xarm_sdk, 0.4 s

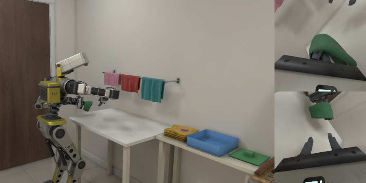R 417 -11 154, 6 76 -65, 45 56 70, 51. L 400 138 112, 91 -35 -23, -39 -48 -79, 7. Base. Camera -915 -1939 649, 68 72 -16, 73 -68 4
right.set_servo_cartesian([417.2, -11.1, 154.5, 133.2, -17.6, 159.4])
right.set_gripper_position(391)
left.set_servo_cartesian([400.3, 137.7, 111.5, -106.5, -34.7, -101.4])
left.set_gripper_position(53)
base.move(0.0, 0.0, 0.0)

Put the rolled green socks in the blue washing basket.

right.set_servo_cartesian([400.4, 46.2, 155.8, 122.2, -19.0, 164.4])
right.set_gripper_position(360)
left.set_servo_cartesian([413.7, 148.1, 101.9, -111.5, -33.5, -93.6])
left.set_gripper_position(33)
base.move(-0.2, 0.0, 0.0)
